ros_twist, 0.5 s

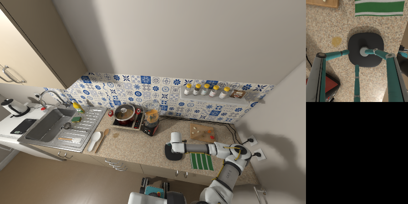R 457 -135 1014, 19 -8 -98, -91 37 -21, 60, tips 0 -36 200, 32 18 200, -32 19 200. Base. Camera 55 5 2031, 67 11 -73, 16 -99 0

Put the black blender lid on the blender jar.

twist: {linear: {x: -0.022, y: -0.012, z: -0.036}, angular: {x: 0.03, y: 0.05, z: -0.01}}
gripper: {position: 0.060}
thumb: {thumb_x: 0.000, thumb_y: 0.000, thumb_z: 0.000}
index: {index_x: 0.000, index_y: 0.000, index_z: 0.000}
middle: {middle_x: 0.000, middle_y: 0.000, middle_z: 0.000}
cmd_vel: {linear: {x: 0.000, y: 0.000}, angular: {z: 0.000}}
